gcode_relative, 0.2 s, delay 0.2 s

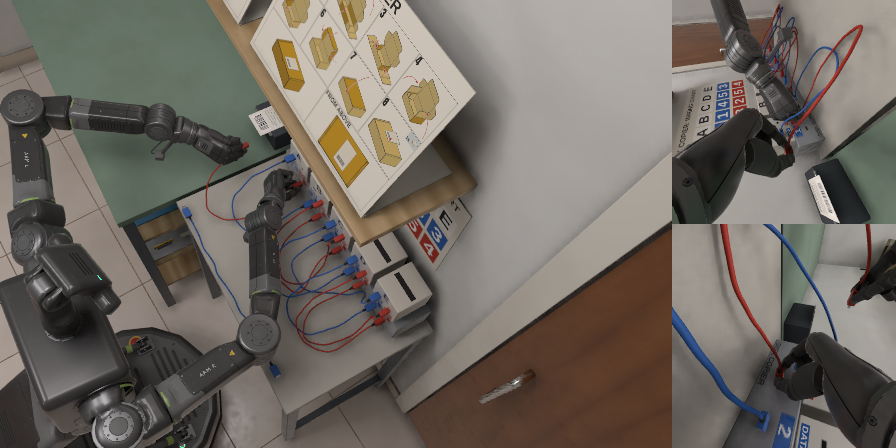R 677 195 45, 82 1 -57, -2 100 0, 1, tips 15 37 124, 17 59 127, 7 45 62, -10 43 56, -22 42 51. L 578 321 136, 82 11 -56, -13 99 0, 1, tips 15 -35 125, 16 -58 127, 7 -44 64, -10 -43 58, -21 -42 52. Base. Camera 269 -489 1544, 27 32 -91, 86 -50 8

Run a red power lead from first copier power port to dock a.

T1 G91 G1 X0.0 Y0.0 Z0.0 A0.0 B0.0 C0.0 S0.0
T1 M100 (thumb) 0.9 1.8 -0.7
T1 M100 (index) 0.7 -2.0 -1.0
T1 M100 (middle) 0.0 0.0 1.1
T2 G91 G1 X0.0 Y0.0 Z0.0 A0.0 B0.0 C0.0 S0.0
